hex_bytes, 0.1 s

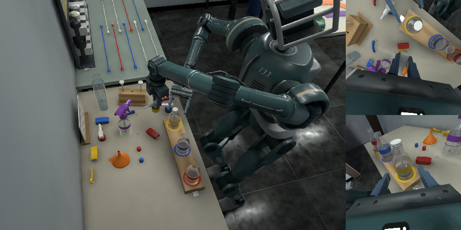R 65 995 842, -24 38 -89, -96 0 26, 76. L -31 861 770, -1 100 0, 54 1 -84, 20. Base. Camera 1087, 3 78 63, 100 -4 0

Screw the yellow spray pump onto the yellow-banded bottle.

8008008008008008004FF8B08258147FF7E958CFFC800800800
